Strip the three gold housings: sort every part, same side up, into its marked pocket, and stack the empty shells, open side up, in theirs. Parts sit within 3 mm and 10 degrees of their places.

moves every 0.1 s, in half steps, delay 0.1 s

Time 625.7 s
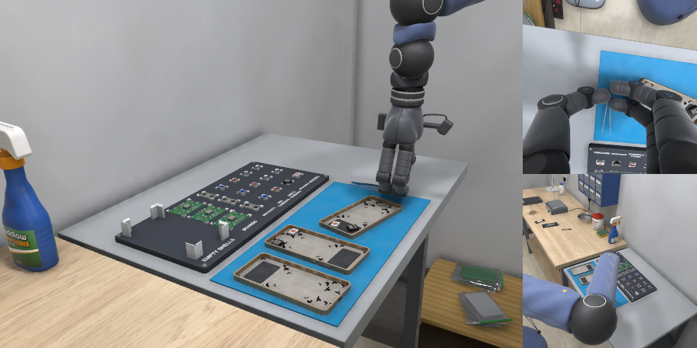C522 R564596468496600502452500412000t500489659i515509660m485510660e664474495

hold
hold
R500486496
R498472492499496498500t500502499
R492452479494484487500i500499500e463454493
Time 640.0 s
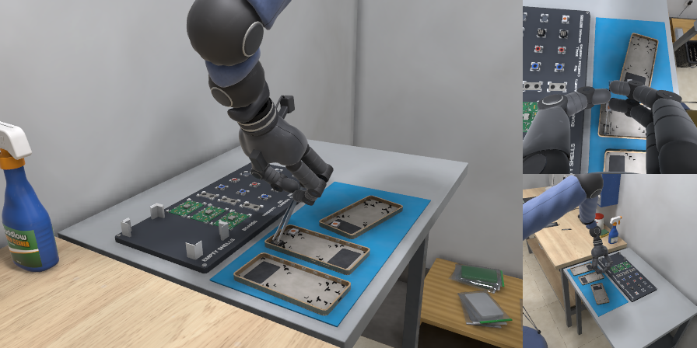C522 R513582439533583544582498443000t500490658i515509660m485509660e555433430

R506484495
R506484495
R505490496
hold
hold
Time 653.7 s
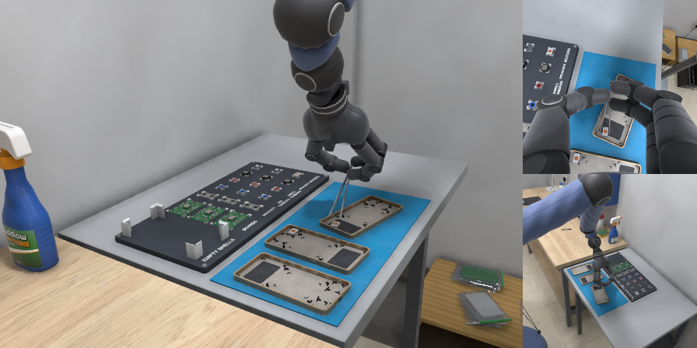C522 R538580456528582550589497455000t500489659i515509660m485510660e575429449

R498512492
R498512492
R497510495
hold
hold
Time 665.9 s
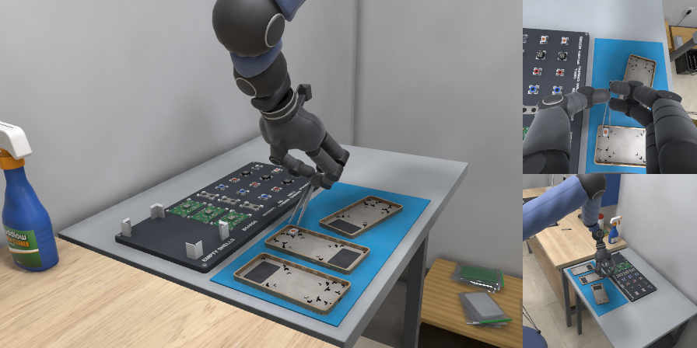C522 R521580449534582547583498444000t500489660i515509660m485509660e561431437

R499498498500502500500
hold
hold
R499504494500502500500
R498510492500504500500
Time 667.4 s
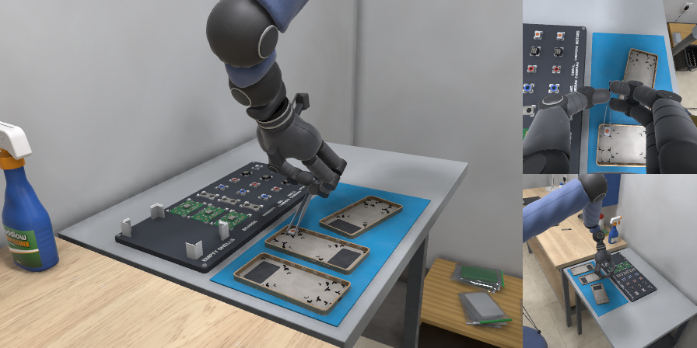C522 R520584448535582545581498441000t500490659i515509660m485510660e559434437

hold
hold
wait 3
R501494497
R501492497
R500488496
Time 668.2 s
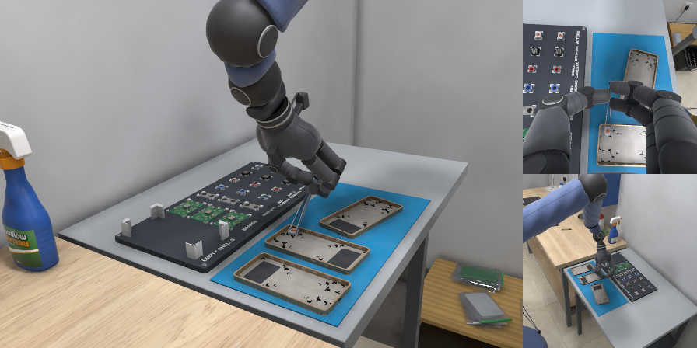C522 R520583448535582545581498441000t500490659i515508660m485510660e559434437

R502486495
R503484492
R505484491
hold
R500494496
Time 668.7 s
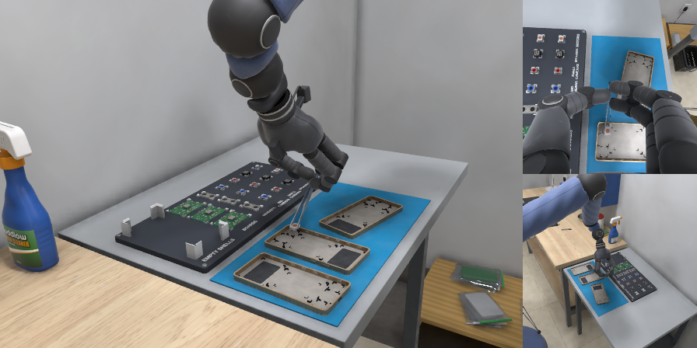C522 R520580447535582545581498441000t500490659i515508660m485510660e560432437

hold
hold
R498490505
R495484518
R491482542
R487486564e508502512
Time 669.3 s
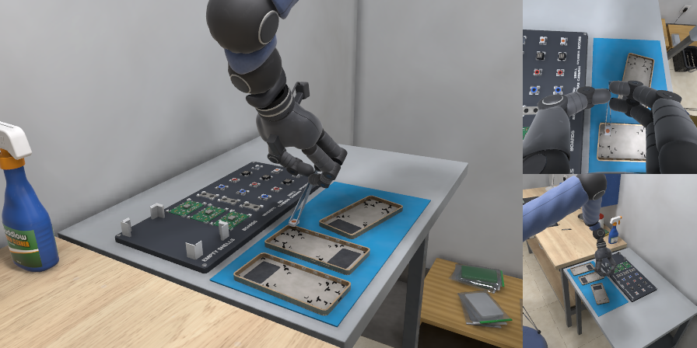C522 R520579449535582545581498441000t500490659i515508660m485510660e561431437

R483492579e506508513
R479496586
R478498588
R480498587503498501500
R481498585
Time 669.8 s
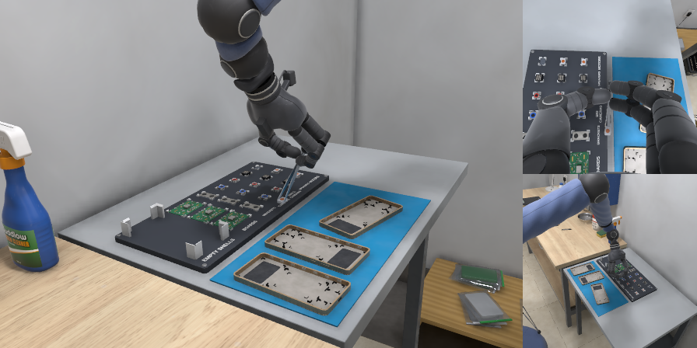C522 R515577471536582545580497441000t500490659i515508660m485510660e564433442

R480496587
R478496588501498502500
R478498588e504542531
R480498587e506550535
R480498587503498501500e501554530
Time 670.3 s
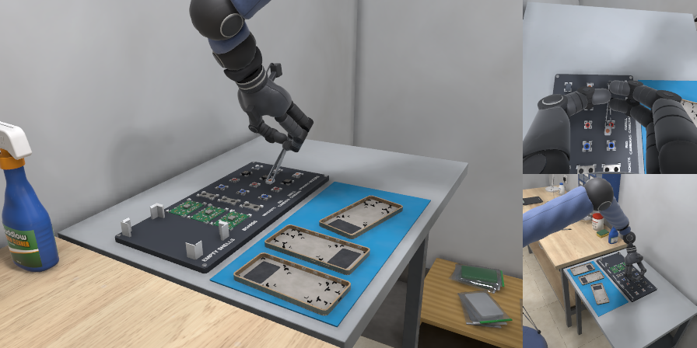C522 R510577496535582545581497441000t500490659i515508660m485510660e565439447

R480498587e499554525
R479496586503498501500i500495498m500493496e494556521
R481500580e490558516
R483504570e489560514
R487508551
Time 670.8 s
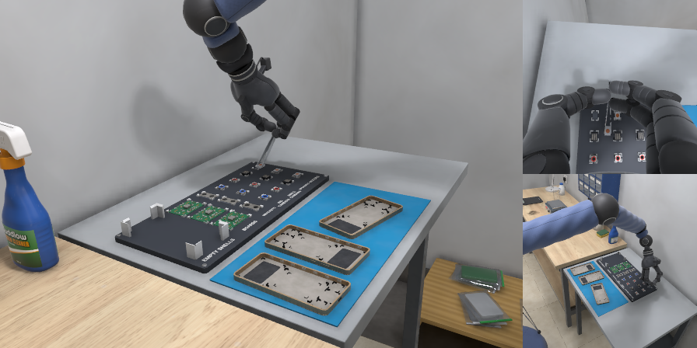C522 R504578520535582545581498442000t500490659i515508660m485510660e565452454

R492510529
R495504509
hold
R502496495501498502500
hold
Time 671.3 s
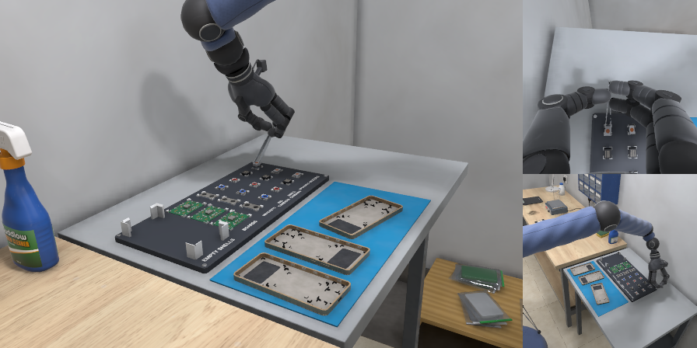C522 R502580528535582546582498442000t500490659i515508660m485510660e564458455

R501498497
hold
hold
hold
hold
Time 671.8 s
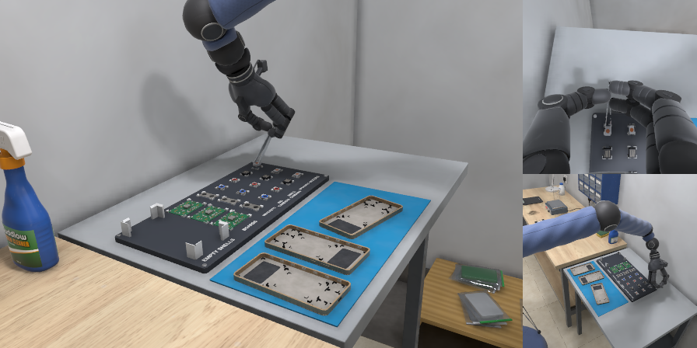C522 R502580528534582547582499443000t500490659i515508660m485510660e565458455

R501500497500502500500
R501506497
R500508496500502500500
R500506496
hold
hold
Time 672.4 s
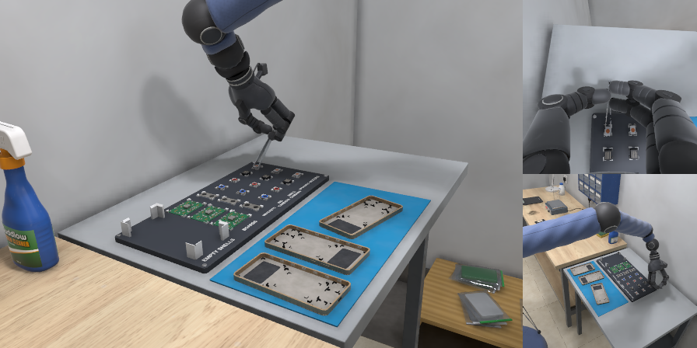C522 R503582528535582546581498442000t500490659i515508660m485510660e564460455

hold
hold
R504498498
hold
hold
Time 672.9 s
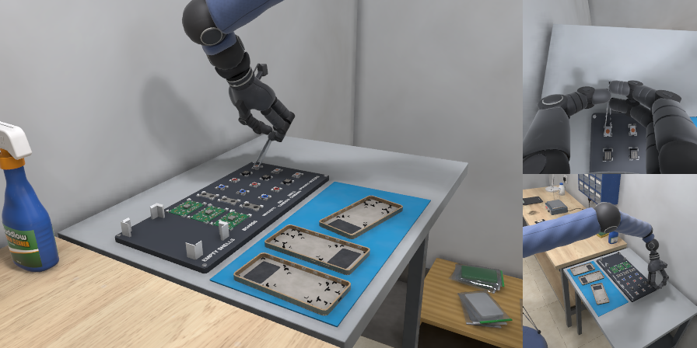C522 R503582528534582546581499442000t500490659i515508660m485510660e564460456

R501496497
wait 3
Rt500506496i500496498
Rt500505497i500498499m500494497
Rt500504498m500495498
R503496496t500503498i500499499m500496498
Rt500502498m500497498
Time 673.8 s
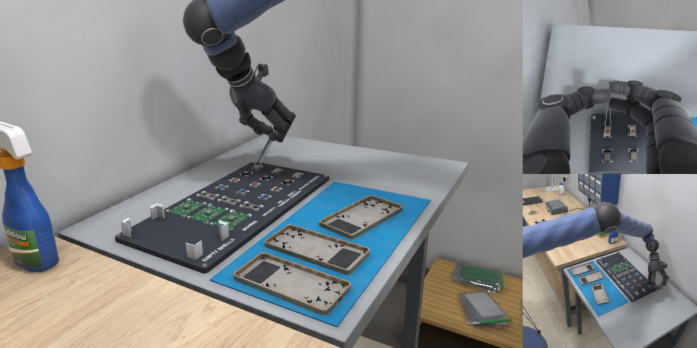C522 R503582528534582546581499442000t500490659i515508660m485510660e564460456

R502496495
R504496494t500502499i500499500
Rt500502499i500500501m500498499
R503496496
hold
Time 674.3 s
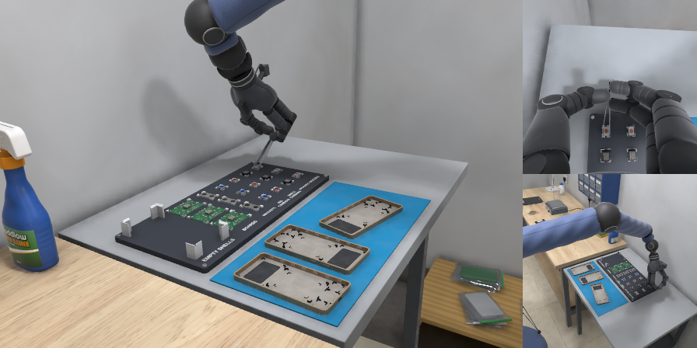C522 R504582528534582546581499442000t500489659i515509660m485509660e565459456

R504496498i500499499m500499499
hold
R503494501
R504492503t500501499
R503488501
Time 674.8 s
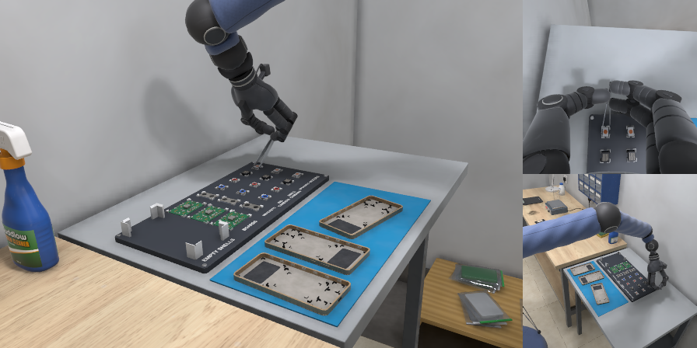C522 R504582528534582546581499442000t500489659i515509660m485510660e565459456

R502486499
R501486497
R503488496
R503490496m500499500
R501494497
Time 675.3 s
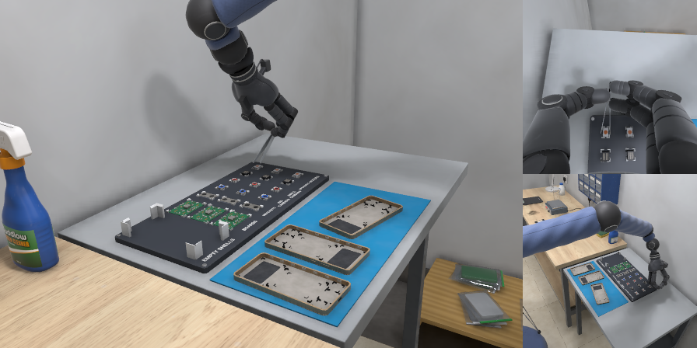C522 R504579529534582546581499442000t500489659i515509660m485509660e566457457

hold
hold
R510498488500504500500t500502499m500498499
R522500476498510501500i500499499
R542502458494520505500
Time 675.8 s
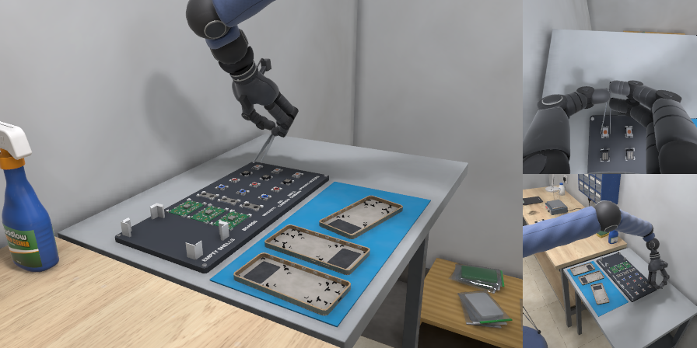C522 R505579528535582545580499441000t500489659i515509660m485510660e566457457

R556506442489530510500
R569508431486542513500
R575508426486550518500
R577508425485556520500e598500566
R577508425485560523500e611496564
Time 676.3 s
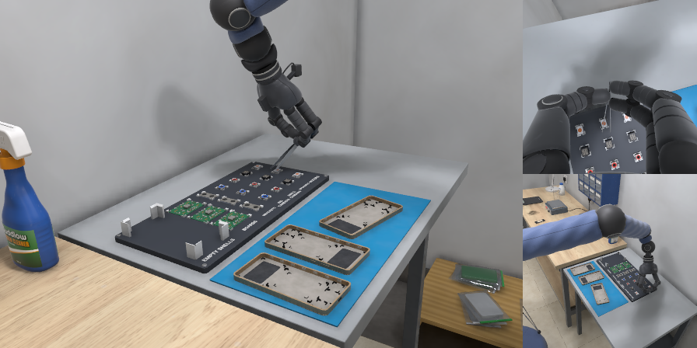C522 R518582515537588530563500422000t500489659i515508660m485510660e583453468

R572508428487562524500e623504565
R569508431490560525500e634516566
R566508435494556525500e641524561
R568508434496556524500e646528554
R566508430499554525500
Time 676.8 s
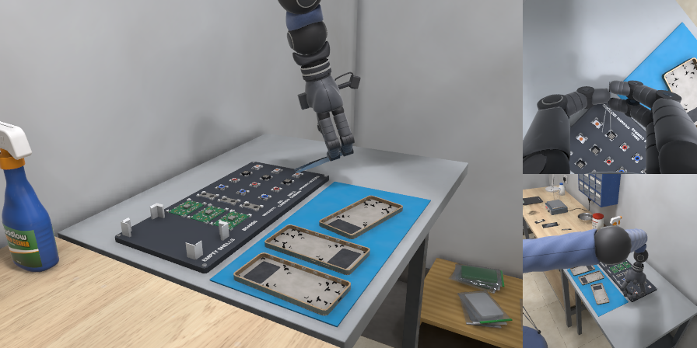C522 R539585494522597503509501400000t500489659i515508660m485510660e618453485

R572510425501554524500
R575514421502552523500e640540528
R571524426503544521500e615540518
R560530435505536515500e586540512
R540528454503524510500e554532507
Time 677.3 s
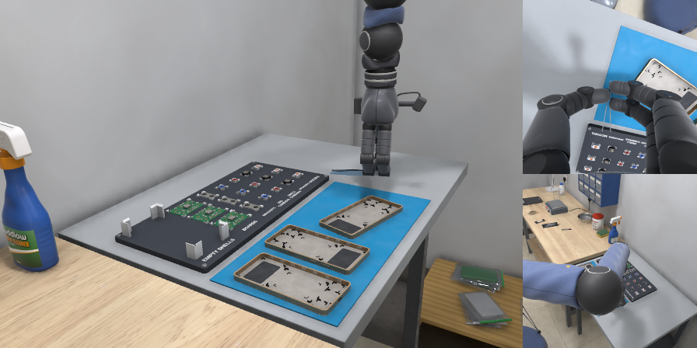C522 R558590475501600501463501407000t500489659i515508660m485510660e654461493

R522518472500512504500
hold
hold
R501496497
hold
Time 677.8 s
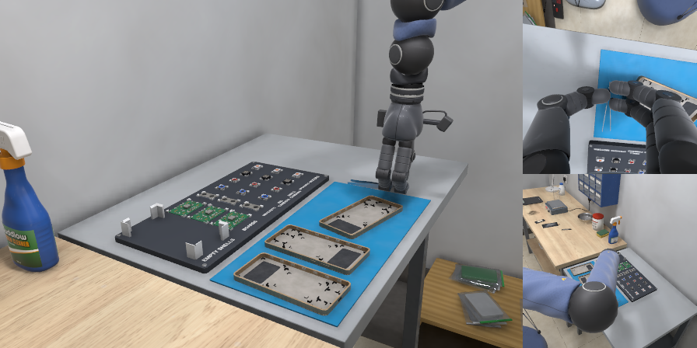C522 R563595468496600502452500412000t500489659i515508660m485510660e661465494

R501498497
R501506497501500502500
R503510496502498504500
R503510496
R501508497
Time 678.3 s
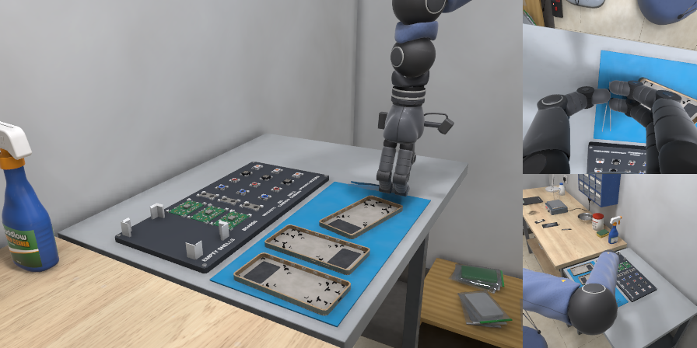C522 R564596468495600502453500412000t500489659i515508660m485510660e663467494

R501506497
R501504497501500502500
hold
R501498497
Rt500501500m500499500
